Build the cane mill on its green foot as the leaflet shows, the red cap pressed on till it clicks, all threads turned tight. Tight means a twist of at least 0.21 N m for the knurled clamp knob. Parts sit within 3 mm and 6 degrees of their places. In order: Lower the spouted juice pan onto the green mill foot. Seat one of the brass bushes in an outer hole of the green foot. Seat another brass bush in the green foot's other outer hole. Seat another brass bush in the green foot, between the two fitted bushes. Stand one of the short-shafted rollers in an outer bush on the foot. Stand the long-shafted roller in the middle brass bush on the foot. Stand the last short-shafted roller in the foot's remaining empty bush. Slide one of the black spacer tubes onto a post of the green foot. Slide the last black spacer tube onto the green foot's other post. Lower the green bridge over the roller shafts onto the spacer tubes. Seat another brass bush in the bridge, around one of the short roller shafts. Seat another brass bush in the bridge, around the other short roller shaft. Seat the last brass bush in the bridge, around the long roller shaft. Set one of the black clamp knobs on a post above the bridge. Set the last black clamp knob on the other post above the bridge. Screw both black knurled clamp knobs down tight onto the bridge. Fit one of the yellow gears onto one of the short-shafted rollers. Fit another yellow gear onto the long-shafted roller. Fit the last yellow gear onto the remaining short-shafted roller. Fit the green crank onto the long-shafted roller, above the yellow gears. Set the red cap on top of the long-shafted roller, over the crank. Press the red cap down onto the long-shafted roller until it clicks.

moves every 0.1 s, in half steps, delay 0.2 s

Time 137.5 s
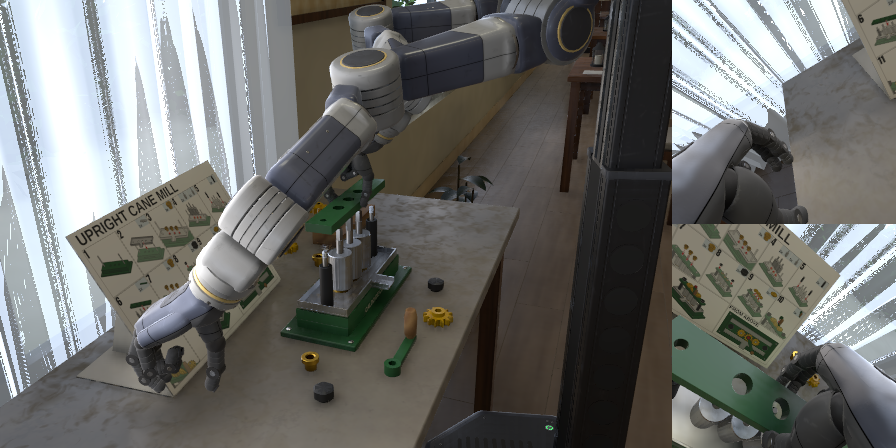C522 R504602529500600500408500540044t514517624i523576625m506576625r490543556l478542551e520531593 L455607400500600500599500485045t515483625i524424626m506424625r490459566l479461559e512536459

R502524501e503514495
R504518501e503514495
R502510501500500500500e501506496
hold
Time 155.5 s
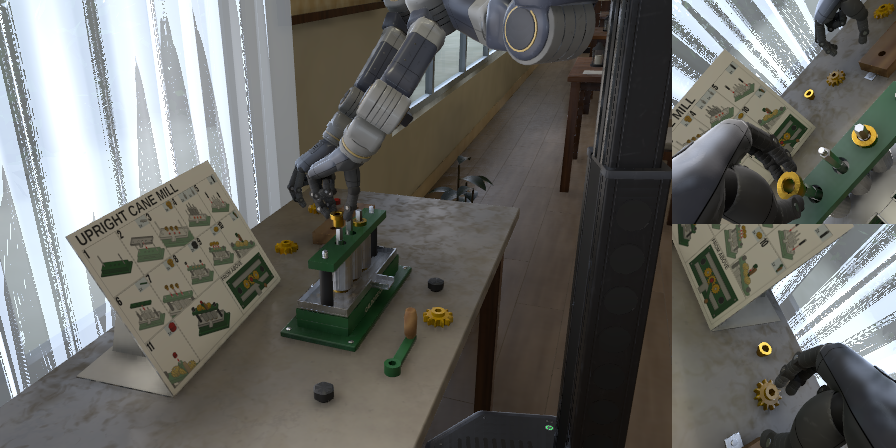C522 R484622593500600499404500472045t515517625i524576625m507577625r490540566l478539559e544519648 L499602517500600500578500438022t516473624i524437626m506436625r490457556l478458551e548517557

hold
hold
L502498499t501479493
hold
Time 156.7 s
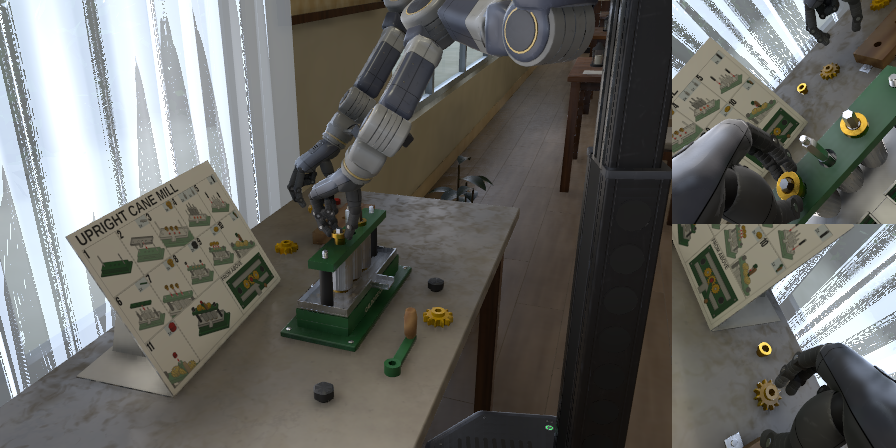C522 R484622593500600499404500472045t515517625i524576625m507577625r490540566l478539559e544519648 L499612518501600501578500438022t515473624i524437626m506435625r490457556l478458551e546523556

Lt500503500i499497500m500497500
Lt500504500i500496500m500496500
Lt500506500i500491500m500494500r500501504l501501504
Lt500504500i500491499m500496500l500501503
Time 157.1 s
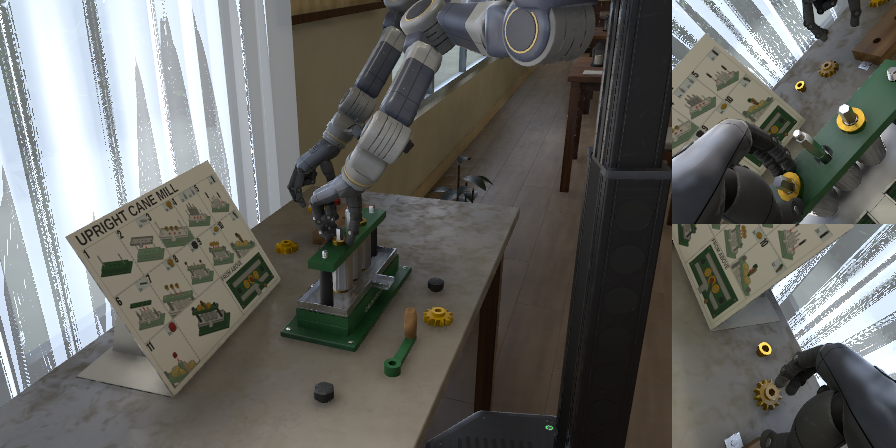C522 R484622593500600499404500472045t515517625i524576625m507577625r490540566l478539559e544519648 L499614518501600501578500438027t515476624i523434626m506432625r490457556l478458551e546525556

Lt500501500i500492499r500502507l501502506
R493504496500504500500 L501490498m501500500r500501504l500501503
R474514486500516500500 L501464498i500501500l500500503
R455524477500526500500 L498448486500498500500t500504500i500498501m501495500r500500502l500500502e495464497
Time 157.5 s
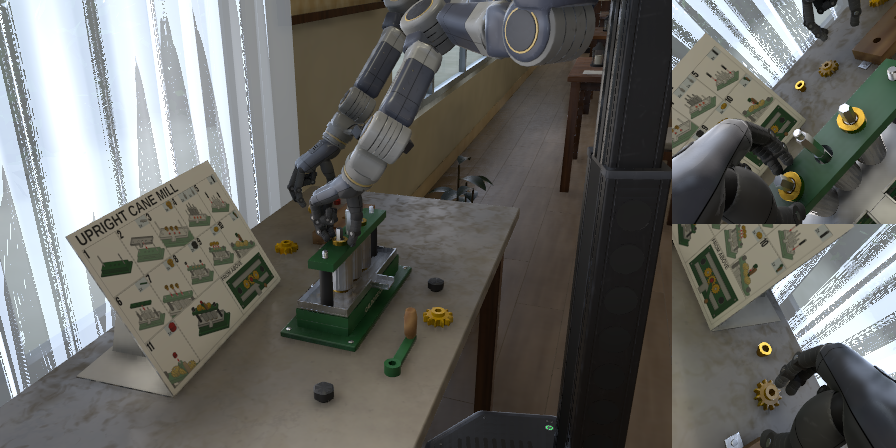C522 R483623593500600499404500473045t515517625i524576625m507577625r490540566l478539559e544520648 L499613517501600501578500438038t515479624i524425625m506428625r490459562l478460556e546525556

R441530472502532501500e471572462 L488450455500494500500m500495500r500500502e471470483
R437534471502536501500 L478468425500490500500i500498500r500500502e440496468
R439536471500536500500 L478496407500486500500r500500502l501500501e428524455
R437534471500536500500 L480514400500484500500l501500501e424534445
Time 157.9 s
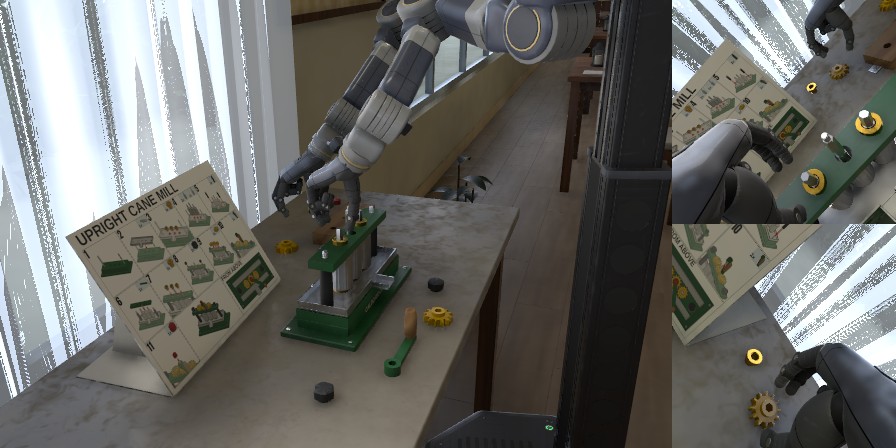C522 R471629588500600500400500496045t515517625i524576625m507577625r490540566l478539559e537532640 L497603509500600500581500441045t514483624i524423626m506423625r490459564l478460558e540520553

R439532471501536502500 L485520396500484500500e425540435
R443530471501534502500 L492520397500484500500e429538426
R451526478501528502500 L498520397500484500500l500500501e437536423
R462520483501522502500 L502520396500486500500e444538421
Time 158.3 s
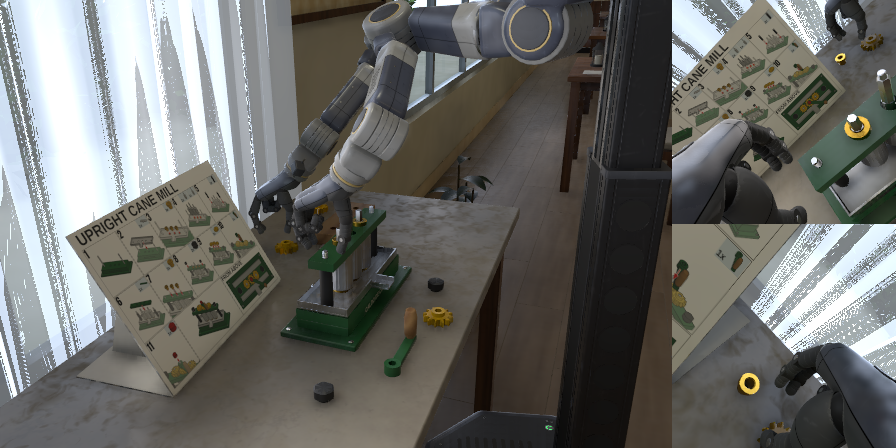C522 R457637582500600500403500523045t515517625i524576625m507577625r490540566l478539559e529542623 L493607487501600501587500451045t514483624i524423625m506423625r490459565l479461559e523528539

R481508492 L506520397498486501500e454538417
L513520399498484501500e461534415
R502498501500500500500 L519518400498484501500e467532413
L524518401501486502500e472532410
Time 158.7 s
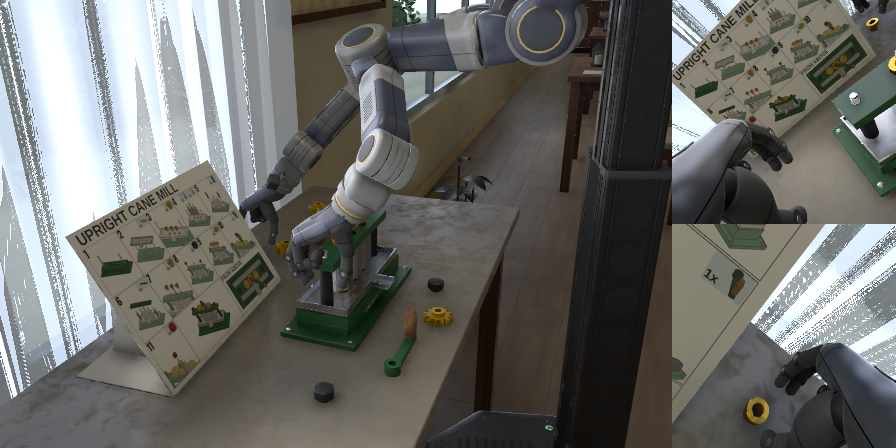C522 R452640579500600500405500532045t515517625i524576625m507577625r490540566l478539559e527545615 L493612467501600500592499460045t514483624i524423625m506423625r490459566l479461560e515534525

L528520402500486500500e480530408
L531520403498486501500e488526408
L535520404498486501500e495526410
L539518405498486501500e502526411
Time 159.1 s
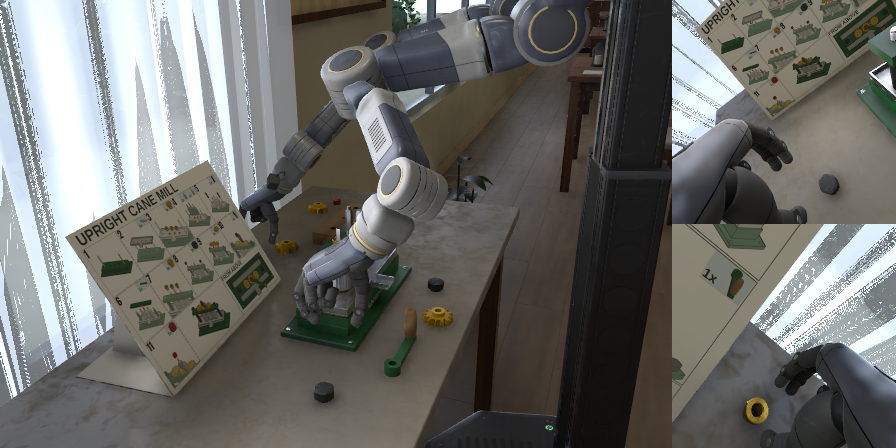C522 R452640579500600500405500532045t515517625i524576625m507577625r490540566l478539559e527545615 L499617442501600501596500472045t514483624i524423625m506423625r490459566l479461560e508543500

L541518411498486501500e506520414
L539516420498488501500
L533512436500490500500
L522508457500494500500
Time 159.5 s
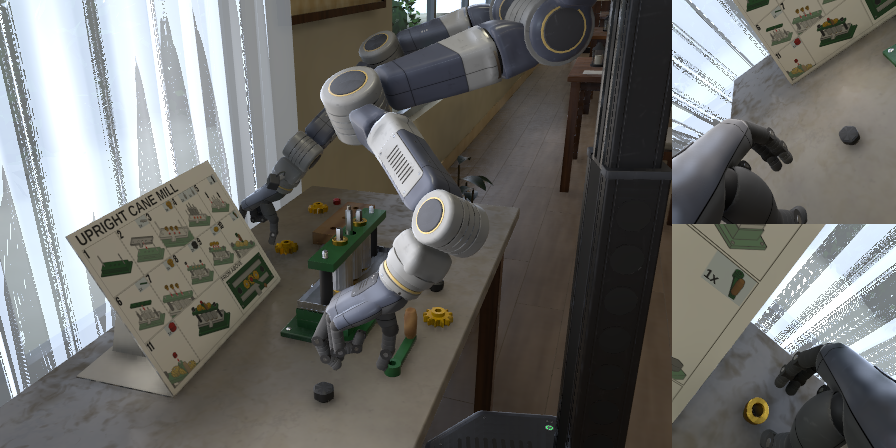C522 R452640579500600500405500532045t515517625i524576625m507577625r490540566l478539559e527545615 L506621425500600500598500481045t514483624i524423625m506423625r490459566l479461560e508546485

L511502480
hold
hold
hold
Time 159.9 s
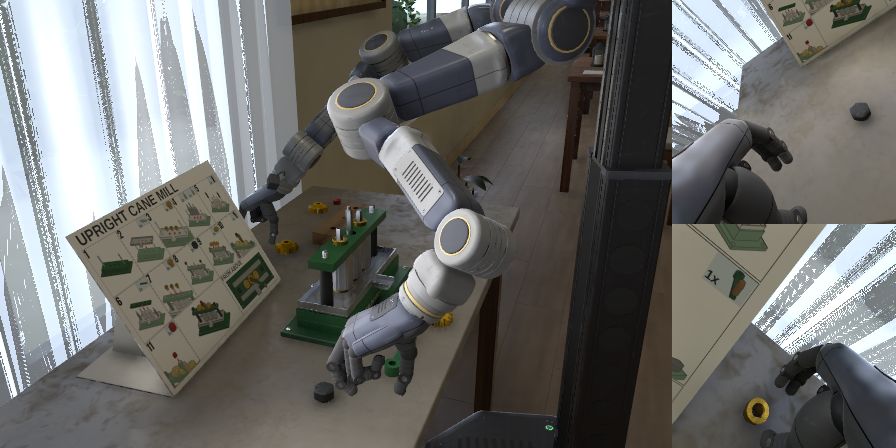C522 R452640579500600500405500532045t515517625i524576625m507577625r490540566l478539559e527545615 L510622416501600501599500484045t514483624i524423625m506423625r490459566l479461560e511549475

hold
hold
L501498504
R503498503
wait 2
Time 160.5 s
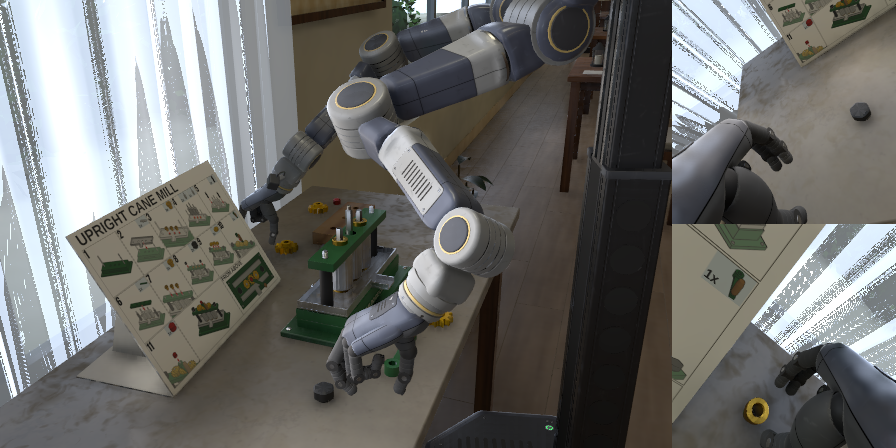C522 R452640579500600500405500532045t515517625i524576625m507577625r490540566l478539559e527545615 L510622417501600500599499484045t514483624i524423625m506423625r490459566l479461560e511549475

hold
R500512494
R499524488
R499528490
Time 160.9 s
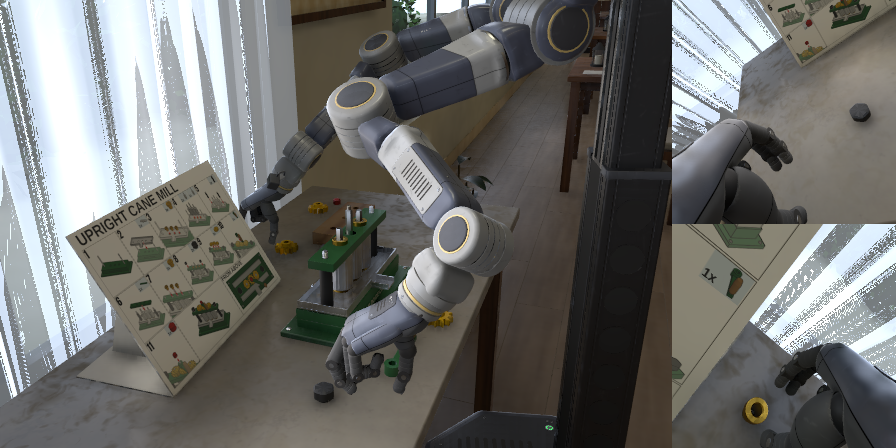C522 R452640580500600500405500532045t515517625i524576625m507577625r490540566l478539559e527545615 L510622417501600500599499484045t514483624i524423625m506423625r490459566l479461560e511549475

R499524496t500505500i500496500m500495500
R501524498t500513500i500488500m500488500
R502520499m500488500
Rt500512500i499488500m500487500
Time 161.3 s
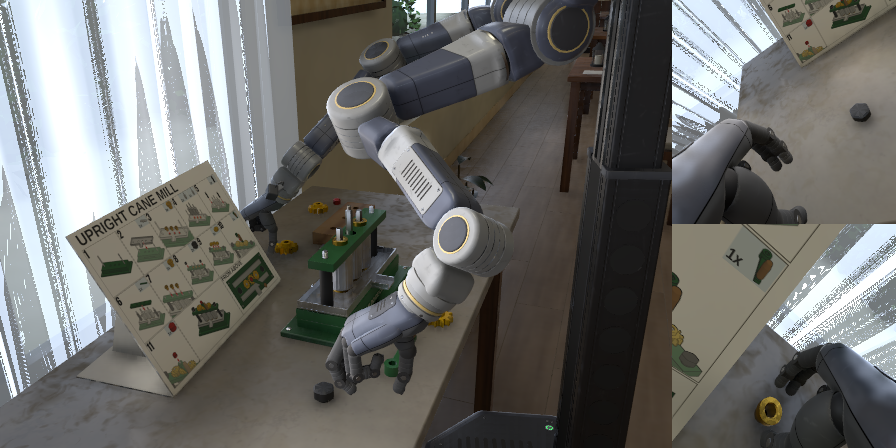C522 R451646577500600500405500532040t515519625i524575625m507574626r490540566l478539559e528551610 L510622417501600500599499484045t514483624i524423625m506423625r490459566l479461560e511549475

R502502501t500501499i499500500m500500499
R503500503t501508497i499498499m499498498r500501499l501500499
Rt501517494i499496497m499495496r500500497l501500497
Rt502519494i499492498m499492497
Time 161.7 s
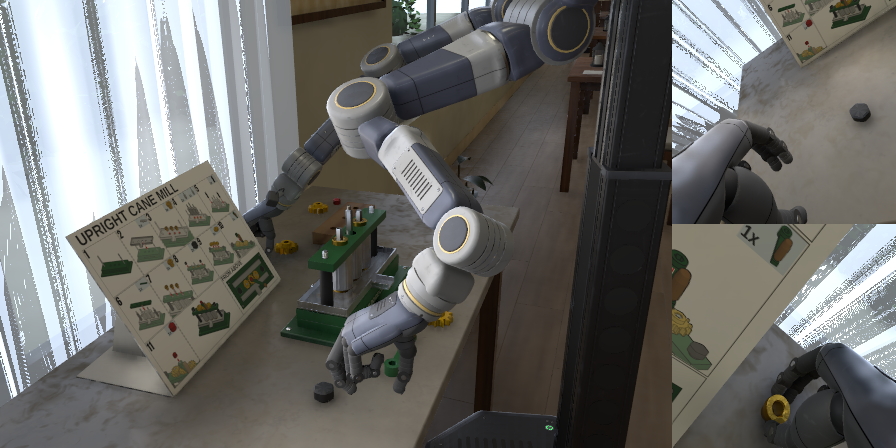C522 R451648577500600500405500532024t515526625i524565626m507565626r490540566l478539559e528552609 L510622417501600500599500484045t514483624i524423625m506423625r490459566l479461560e511549475

Rt501517495i499491498m500492497r500500497
R502494501t501517495i499490498m500490497r500500497l500500498
R507472496l500500498
R514450490500496500500r500500497l500500498
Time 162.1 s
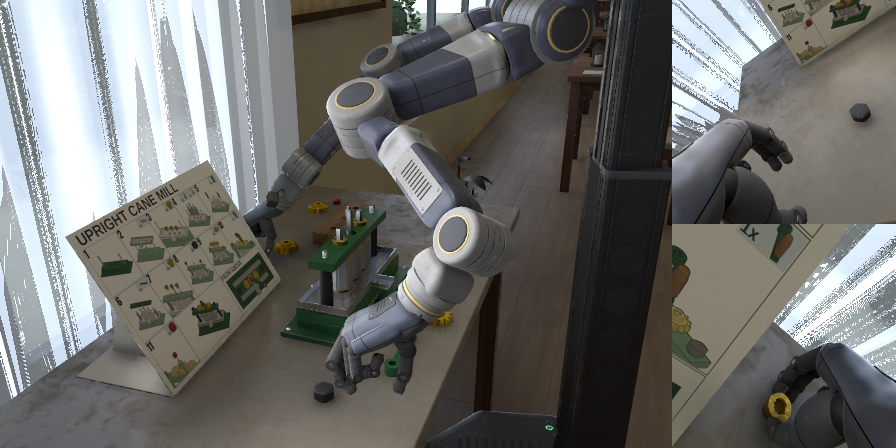C522 R451648577500600500405500532022t515529624i524566625m506566625r490540562l479539557e528552609 L510622417501600500599499484045t514483624i524423625m506423625r490459566l479461560e511549475

R533436475500490500500r500500497l500501498e491452536
R552432460500486500500
R560432453500484500500r500501498l500501498
R562434451500482500500
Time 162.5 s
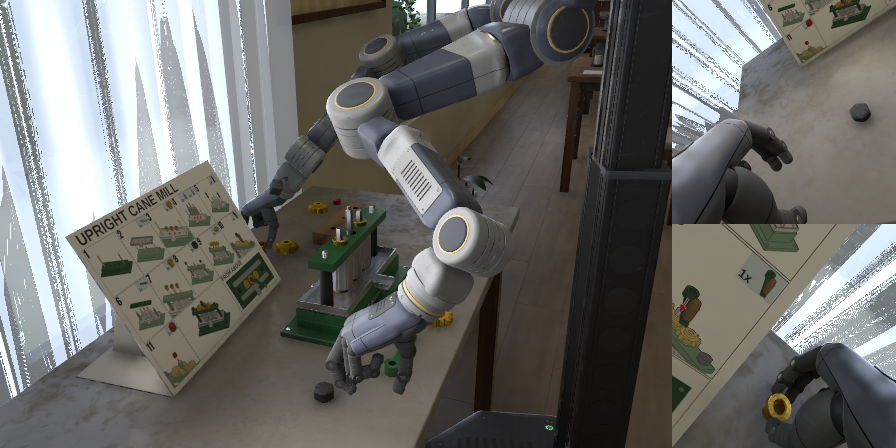C522 R456638573500600500404500528022t515529624i524566625m506565625r491540559l479540554e527543617 L510622417501600500599499484045t514483624i524423625m506423625r490459566l479461560e511549475

R563436448500482500500e496460516
R564438446499482498500r499501499l500501498e494460508
R565440448499482498500e495464503
R565440448499482498500e493464498
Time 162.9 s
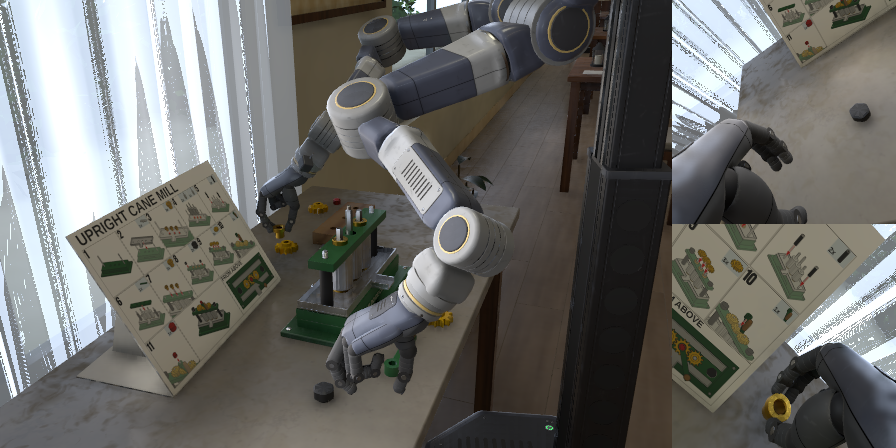C522 R469624562499600500401499515022t515529624i524566625m506565625r491541558l478541552e526534621 L510622417501600500599499484045t514483624i524423625m506423625r490459566l479461560e511549475

R564440446500482500500r500501499e492466492
R564442446500482500500e493472489
R564442446500482500500e493472487
R565442448499480498500e492468484
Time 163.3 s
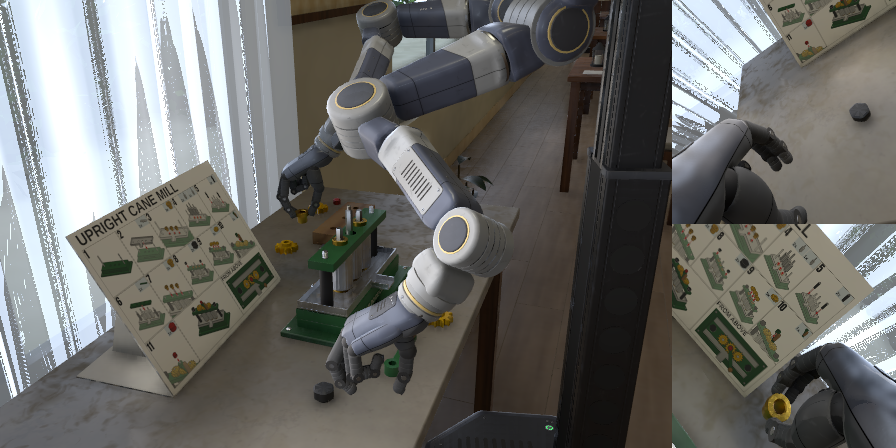C522 R483611550499600500400499501022t515529624i524566625m506565625r490542556l478542551e525527620 L510622417501600500599499484045t514483624i524423625m506423625r490459566l479461560e511549475

R565442448499482498500e491468480
R560442451500484500500e490472478
R552454460500486500500e494480477
R539466469500488500500e494482479
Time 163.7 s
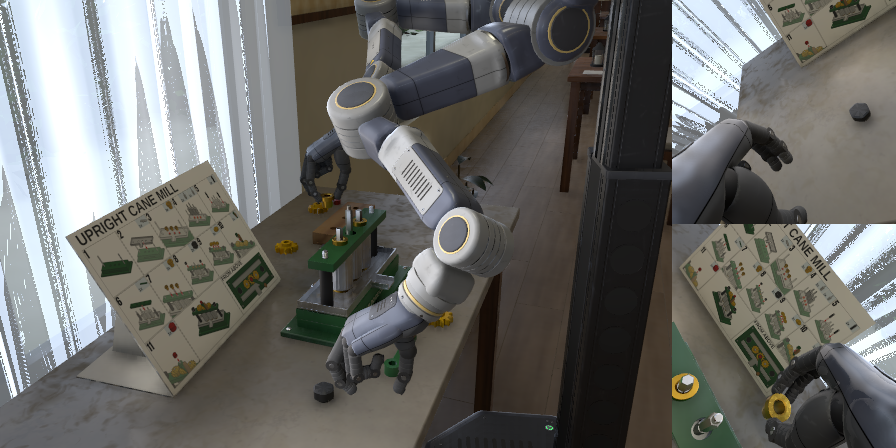C522 R497598538500600500401500487022t515529624i524566625m506565625r490542556l478542551e523520616 L510622417501600500599499484045t514483624i524423625m506423625r490459566l479461560e511549475

R523482484
hold
hold
hold
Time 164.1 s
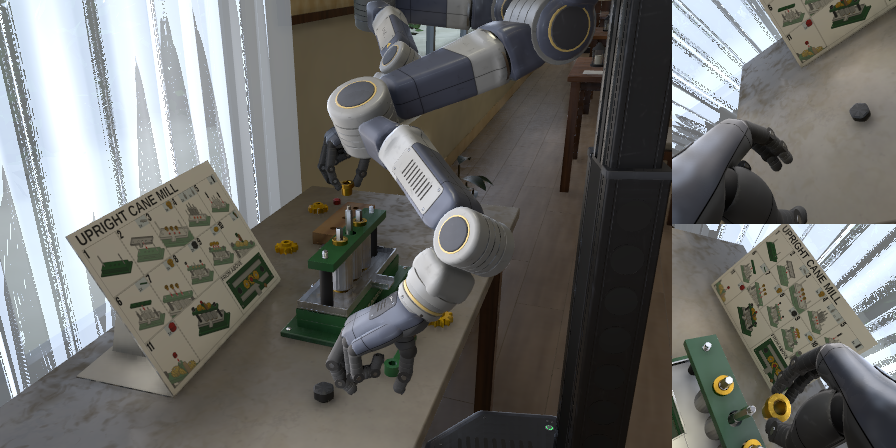C522 R503592532499600500402499481022t515529624i524566625m506565625r490542556l478542551e522517613 L510622417501600500599499484045t514483624i524423625m506423625r490459566l479461560e511549475

hold
R502498501
R503502495
R505510486499500502500
